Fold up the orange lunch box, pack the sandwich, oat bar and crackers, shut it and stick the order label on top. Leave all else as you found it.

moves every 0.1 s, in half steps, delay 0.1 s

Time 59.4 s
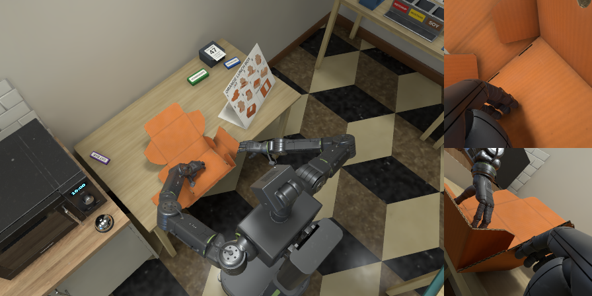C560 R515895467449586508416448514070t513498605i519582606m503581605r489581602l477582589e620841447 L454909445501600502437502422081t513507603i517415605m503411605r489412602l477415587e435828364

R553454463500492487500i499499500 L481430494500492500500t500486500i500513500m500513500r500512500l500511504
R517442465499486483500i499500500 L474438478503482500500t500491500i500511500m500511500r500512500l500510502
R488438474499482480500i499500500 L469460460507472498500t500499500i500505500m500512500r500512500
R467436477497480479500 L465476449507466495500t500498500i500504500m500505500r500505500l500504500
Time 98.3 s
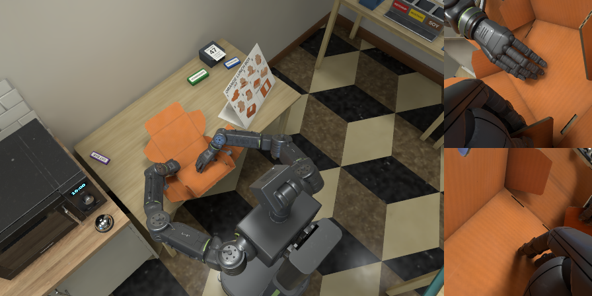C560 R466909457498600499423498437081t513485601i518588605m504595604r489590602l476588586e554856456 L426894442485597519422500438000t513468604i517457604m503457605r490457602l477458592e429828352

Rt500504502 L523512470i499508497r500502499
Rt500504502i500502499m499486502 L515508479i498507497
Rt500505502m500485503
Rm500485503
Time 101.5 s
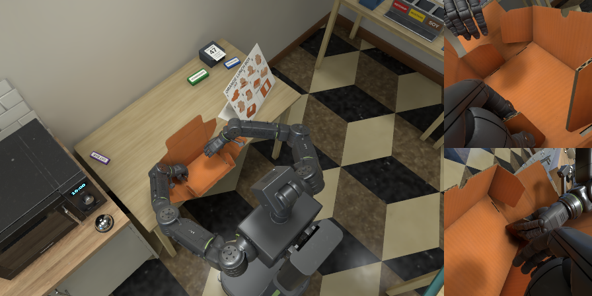C560 R477884465477594525424499435046t513510604i518568605m503569605r489569603l476571592e575846464 L438903438511599495428504430000t516466603i518457605m503460604r490463600l479461591e436835361

hold
hold
hold
R497502503500500500500
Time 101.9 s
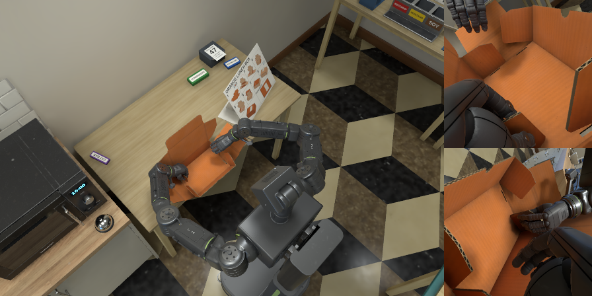C560 R482884470469589534426500432045t513510604i518568605m503569605r489569603l476571592e584845463 L438903438511599495428505430000t516466603i518457605m503460604r490463600l479461591e435835361

hold
hold
R507530498509498511500
R514560496518496518500t500501500i500499500l501499500
R515584497523496522500m500499500
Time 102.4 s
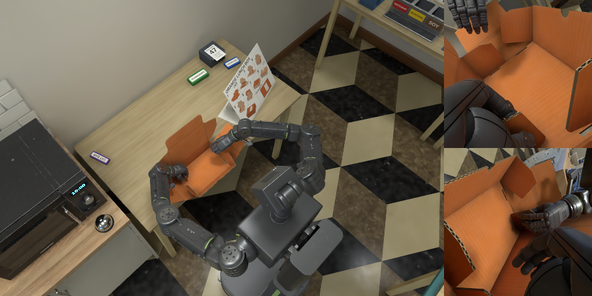C560 R483886470467588535427500432046t513510604i518568605m503569605r489569603l476571592e584846463 L438903438511599495428505430000t516466603i518457605m503460604r490463600l479461591e435835361

R508590499521496521500
R500574503
R495554506509498508500
R488532511
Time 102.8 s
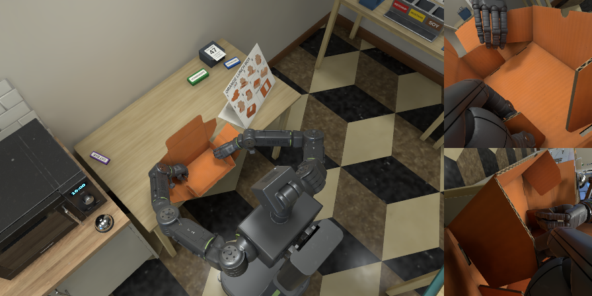C560 R484899471458580543428500431044t513511604i518567605m503568605r489569603l477570592e589850459 L438903438511599495428504430000t516466603i518457605m503460604r490463600l479461591e436835361

R484520515t500502500i500498500m500498500r500497500l500499500
R480516517t500508500i500496500l500497500
R479514519t500502500i500498500m500498500l500500499
R477514515t500506500i500497500m500498500r500497499l500497500
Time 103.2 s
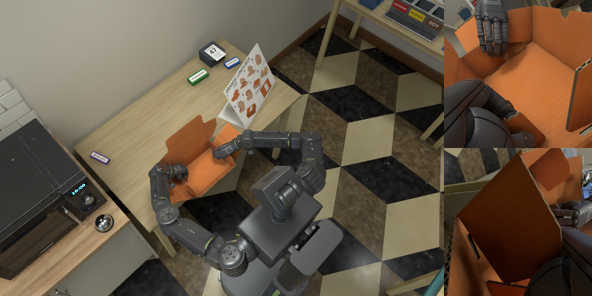C560 R482902473457578544428500430038t513515605i518565605m503566605r489566603l477568592e587852458 L438903438511599495428504430000t516466603i518457605m503460604r490463600l479461591e435835361

R477514512t501518496i500490499m500493499
R475514505t502529491i500484497m500490498
R474514499t500496500i500499500m500498500r500498500
R474516499t499487503m500501501r500497500l500497500
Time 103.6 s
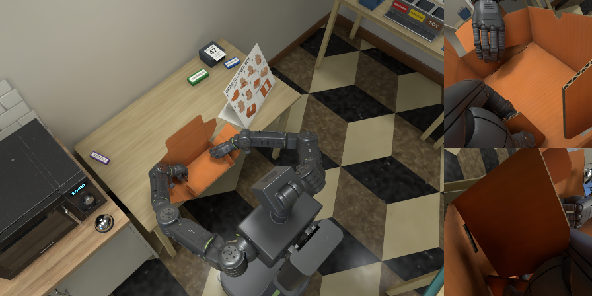C560 R478904474457579544428500430008t514535600i518553604m503558604r489564602l477566592e583854458 L438903438511599495428504430000t516466603i518457605m503460604r490463600l479461591e436835361

R476518500t499480505
R479520506t499487502
R482522508
R488520508
